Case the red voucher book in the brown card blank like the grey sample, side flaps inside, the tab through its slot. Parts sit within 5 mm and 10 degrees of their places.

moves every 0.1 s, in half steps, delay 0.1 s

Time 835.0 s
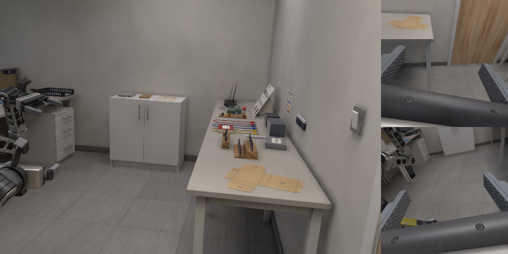C514 R399584455488514598599504511110e358629390 L362568575594519471468515406110e300624618

hold
R500496500 L500496500
R500484500e500484500 L500484500e500484500
R500470500e500468500 L500470500e500470498
R500458500e500458500 L500458500e500458500
R500448500e504452498 L500448500e500446506
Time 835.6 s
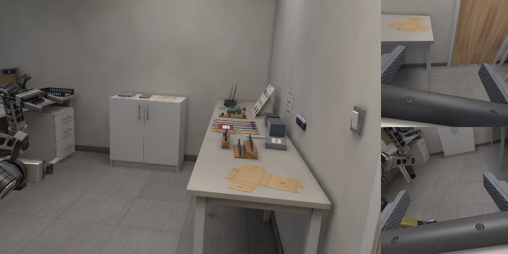C514 R399578455488514598599504511110e358623390 L362562575594519471468514406110e300618619

R500448500e504452498 L500448500e500446506
R500458500e500458500 L500458500e498456502
R500462500e498462500 L500462500e500464498
R500460500e500460500 L500460500e500460500
R500462500e500462500 L500462500e500462500
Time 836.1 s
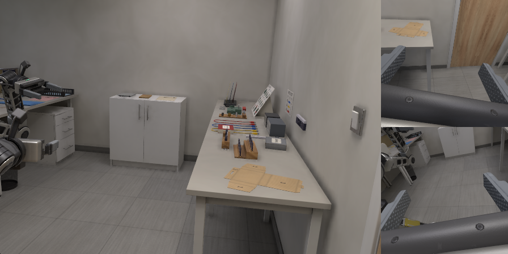C514 R399566455488514598599504511110e359613389 L362551575594519471468514406110e300607619

R500464500e500464500 L500464500e500464498
R500462500e500462500 L500462500e500462498
R500464500e498462502 L500464500e500464498
R500474500e494470504 L500474500e502478492
R500488500 L500488500
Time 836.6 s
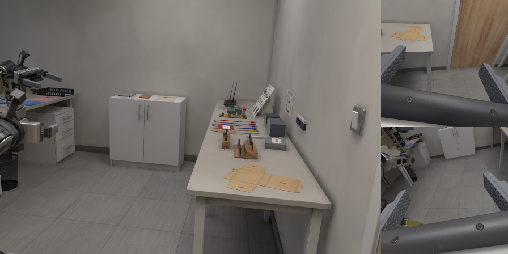C514 R399555455488514598599504511110e358601390 L362540575594519471468514406110e300596619

hold
hold
hold
hold
hold
B503500504
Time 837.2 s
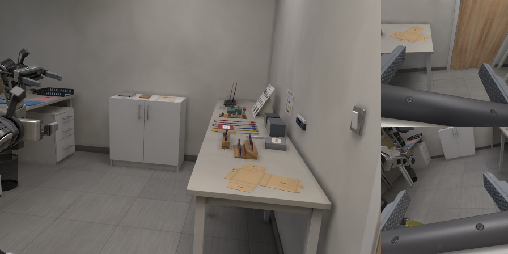C514 R399555455488514598599504511110e358601390 L362540575594519471468514406110e300596618

B509500511
B517500521
B524501530
B531501538
R500500504 L500500502 B537501545
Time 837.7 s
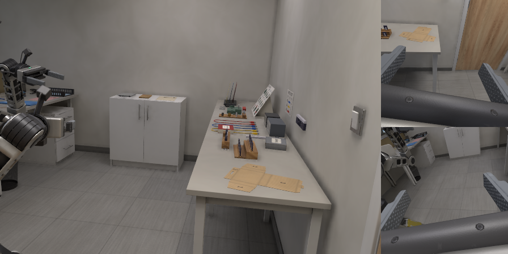C514 R410555465481514597598504518110e370601396 L363540583596519478475515404110e299596621

B543502552
R502500502 B548503559
B552503565
L500500502 B556504570
B560504574
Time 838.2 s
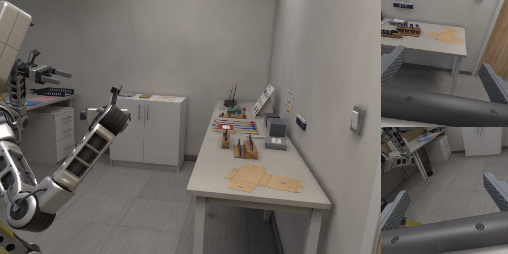C514 R440555507458514590591504542110e421601432 L366539609598519502499515401110e294596631

B562504577
R500500502 L500502502 B564505579
B565505581
B565505581
B564505580
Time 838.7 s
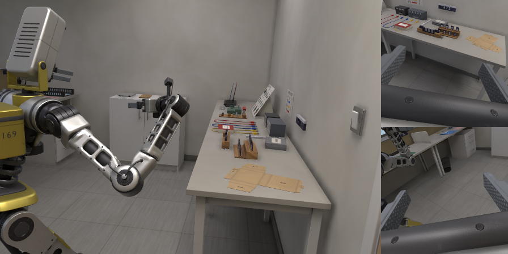C514 R461555566433514573574504568110e466601489 L359540641593519532529514405110e285596640

B563505578
B561504576
B558504572
B554504567
B550503562
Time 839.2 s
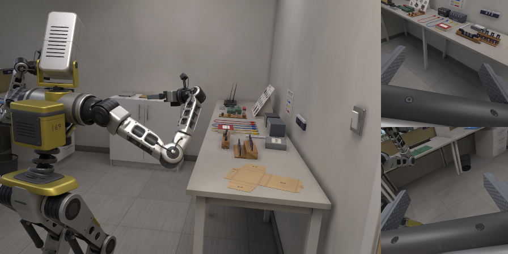C514 R464555624415514551552504586110e490601552 L345540668580519557555514418110e274596646

B545502556
B539501548
B533501541
B526501533
R502500498 B520501525
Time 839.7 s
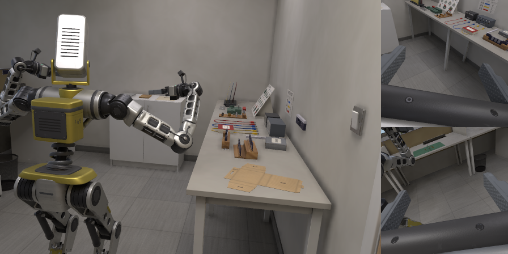C514 R457555660407514535536504593110e496601593 L333540682569519570568514428110e266596647

R502500496 L502498498 B513500516
hold
B502500499
B504500492
B508500485
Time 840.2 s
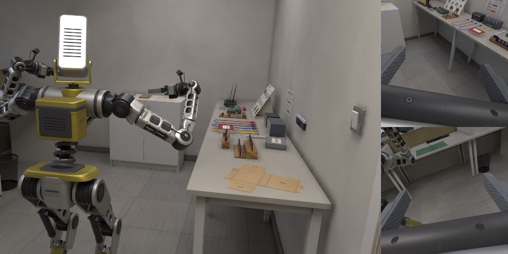C514 R456555665407514533534504594110e496601600 L331539685568519571570515430110e265595649

B512500479
R502500498 L502500500 B516500473
B519499466
L502500502 B522499460
B525499455
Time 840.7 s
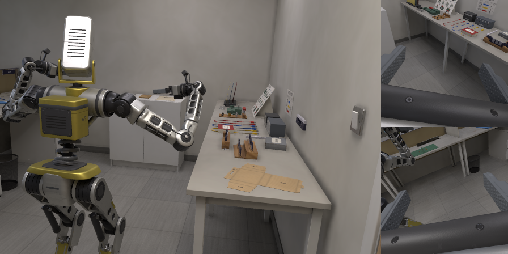C514 R466555664411514544545504589110e498601594 L345540698575519563561515422110e275595670

B528499450
B531498444
L502500500 B534498439
B536498435
R500500500 B538498431
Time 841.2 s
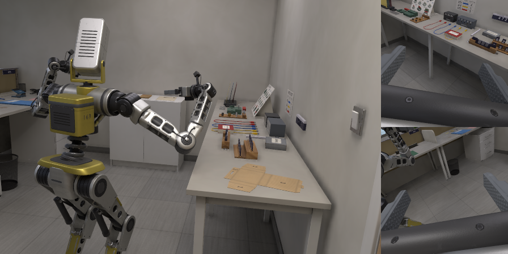C514 R484555659423514562563504577110e500601584 L373540719587519545543514411110e299595707

B539497428
L502500500 B541497425
B543497422
B544497419
B545496418
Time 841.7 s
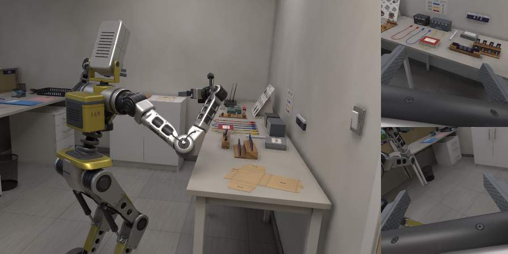C514 R503555648442514580581504558110e500601573 L412540735596519521518514403110e332595739

R500500498 B546496417
B546497417
B545497417
B545496417
B545496418
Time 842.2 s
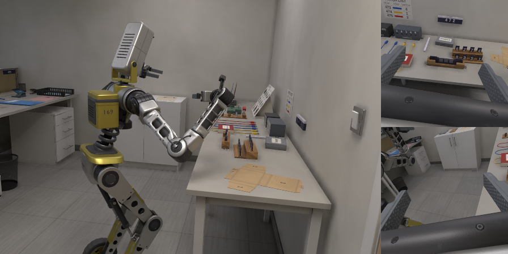C514 R524555626473514595596504527110e494601556 L468540740597519486483514402110e400595773

B544497419
R500500500 B543497421
B542497424
B540497427
B538498431
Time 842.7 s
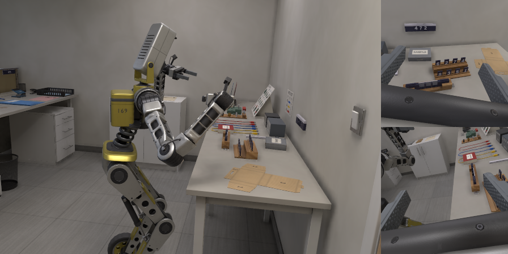C514 R535555603502514599600504497110e485601545 L515540728589519458455514412110e459595780

B536498435
B534498439
B531498443
R500500500 B528499448
B525499454
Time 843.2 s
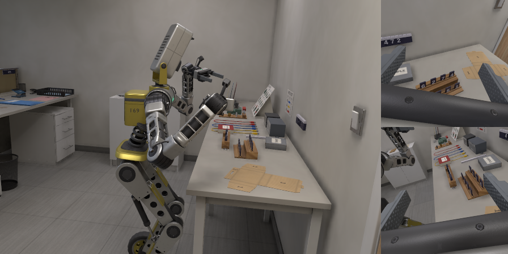C514 R538555584525514596597504474110e476601539 L547540710577519439436514424110e505595773

B522499460
B519499466
L498500502 B516500471
R500500502 B512500477
B509500484
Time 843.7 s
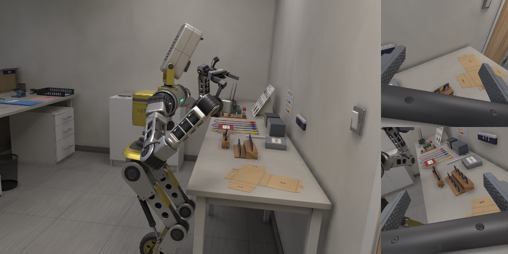C514 R538555573537514592593504463110e470601536 L562540697569519430427514433110e528595765

R500500502 B505500491
hold
L498500502
hold
hold
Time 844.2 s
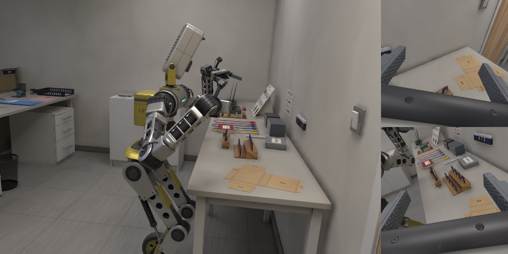C514 R537555572538514591592504461110e470601536 L564540696568519429426514434110e531596764

R502514504496500502460 L507512476506508502460
R504528508492500504460 L515526448512518504460
R508540510488500504460 L522538427518526506460
R508548512486500506482 L524546415522532507461e537484477
R508558516484500508500 L526552409522534507500e547490461
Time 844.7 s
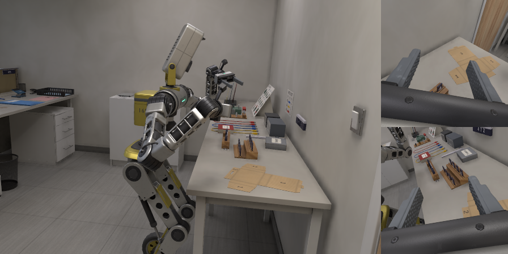C514 R539563575537523590592504461060e468602536 L568548681553531421415518451043e536593761

R510564516480500507500 L526556409522534509500e551496449
R510566518478500507500 L524560411522534509500e552500439
R509564520478502509500 L524562413522534507500e548504435
R511564520476502509500 L524566415522532507500e544504431
R511564520474500509500 L524568417522532507500e540502427
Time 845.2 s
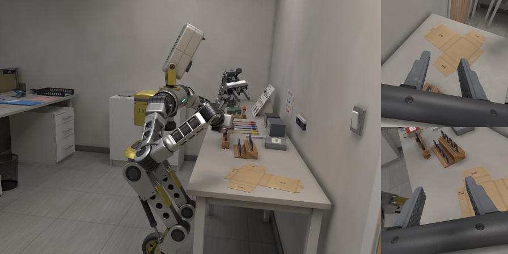C514 R542581580535544583591503459060e466602537 L575564657524551417403518484042e549593745

R513562522472500511500 L522570419522532509500
R513560524472502511500 L522572421522530507500
R513554526470502511500 L524574425520530507500
R515550526468500513500 L524574427520528507500
R515542524468500513500 L524576429520528507500
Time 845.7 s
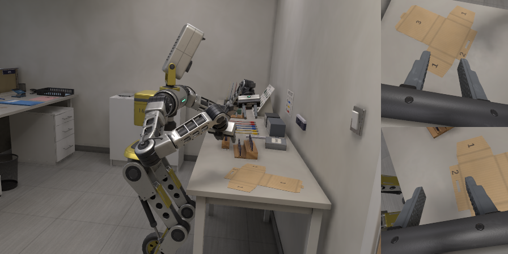C514 R545597587529569567591502459060e469594532 L581584635496568426402511516042e557592725

R513534522470502511500 L522576429520528507500
R511524520474502509500 L520576430518526506500
R510514518478502507500 L520572438516524504500
R508510514482500508500 L517558450514520504500
R506508510488500506500 L513542464510514502500
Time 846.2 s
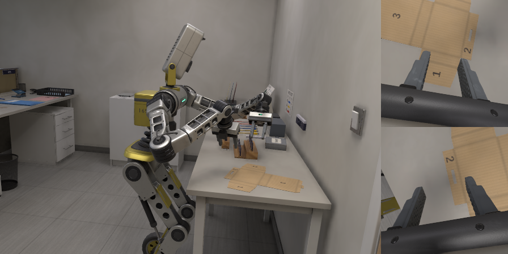C514 R548604592522585548590500457060e482592533 L586603618476578442408501540042e560588704

R502504504494500502500 L507522480504508500500
R500500502
hold
hold
hold
Le504490506
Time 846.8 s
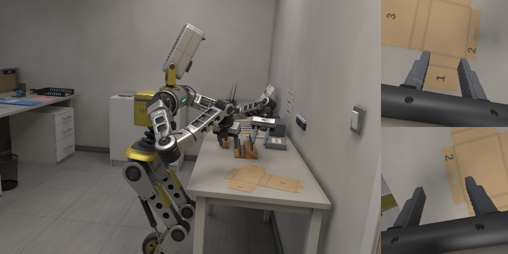C514 R549604593522586545590500457060e485592533 L587606616474579444410500543042e560587700

Le510476516
Le511468522
Le511464520
L500500500e512460516
Le510460514
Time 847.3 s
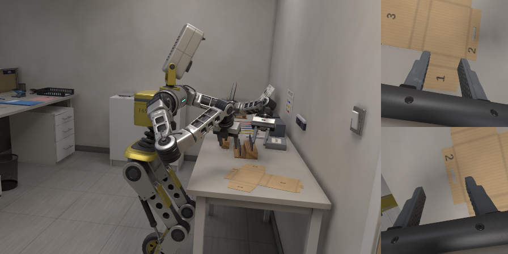C514 R549604593522586545590500457060e484592533 L587606616474579444410500543042e563579705

hold
Le502488506
hold
hold
hold
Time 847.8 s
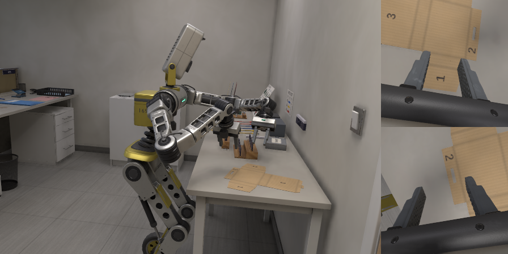C514 R549604593522586545590500457060e484592533 L587606616474579444410500543042e564575707

R502514510500500500460 L496522488500500502494
R505528520500500500460 L491548474498498502500
R507540530500498500460 L485568462496498502500
R507548534500498500480 L483576458494498502500
R509554538 L483578456494498502500
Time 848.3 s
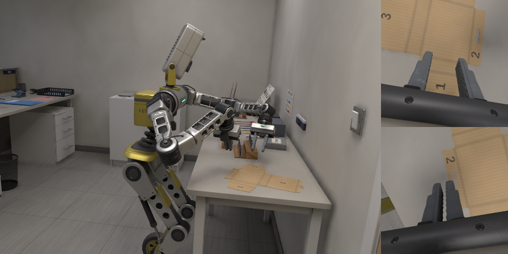C514 R550609597521586545591500458000e486595535 L585615611473577443409500542036e563580703

R509554538 L485572460494496502500
R509554540500498500500 L489556468
R509554540 L493540478498498502500
R509550536 L494530488
R507544532500498500500 L496526492
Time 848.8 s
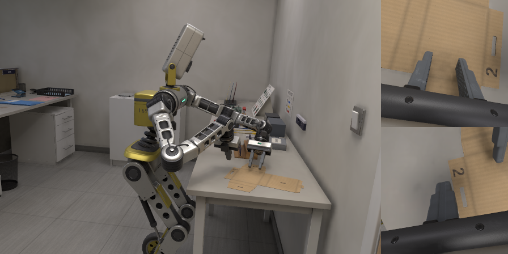C514 R553626609520587546591500459000e489605542 L582633601473574439408499540036e558590695

R507536526 L498522496
R506526518 L500520498
R502514510
L500518502
hold
